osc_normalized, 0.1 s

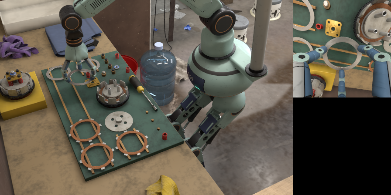R 564 -71 122, 0 0 -100, 29 96 0, 88, tips 0 -51 146, 46 26 147, -46 25 147. Base. Camera 785 989 940, -33 -67 -67, -90 44 0

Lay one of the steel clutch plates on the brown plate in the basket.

[-0.106, 0.091, 0.000, 0.000, 0.000, 0.000, -0.04, 0.000, 0.000, 0.000, 0.000, 0.000, 0.000, 0.000, 0.000, 0.000, 0.000, 0.000, 0.000]
